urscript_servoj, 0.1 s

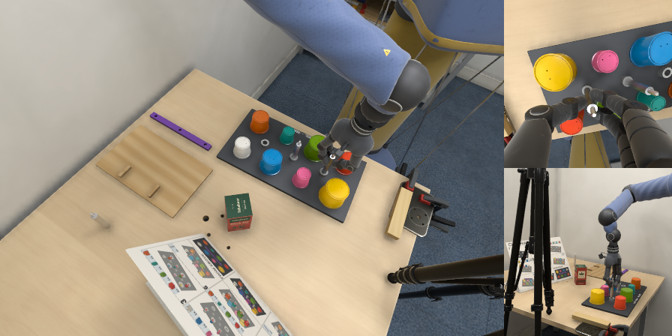R joints 74 71 -103 136 -77 -22 -75, 400 -397 110, -7 -5 -100, -66 -74 8, 2, tips 0 -14 176, 15 12 178, -15 10 177. Torso joints 776. Base. Camera 831 -669 783, -49 4 -87, -4 100 7
servoj([1.2866, 1.2464, -1.8047, 2.3692, -1.3513, -0.3846, -1.3121])
rq_move(252)
set_thumb([0.000, -0.014, 0.176])
set_index([0.015, 0.012, 0.178])
set_middle([-0.015, 0.010, 0.177])
set_torso([0.776])
set_base([0.000, 0.000, 0.0000])

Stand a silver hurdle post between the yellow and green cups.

servoj([1.3134, 1.2216, -1.8346, 2.3700, -1.3678, -0.3812, -1.2783])
rq_move(255)
set_thumb([0.000, -0.010, 0.175])
set_index([0.015, 0.008, 0.176])
set_middle([-0.015, 0.007, 0.176])
set_torso([0.775])
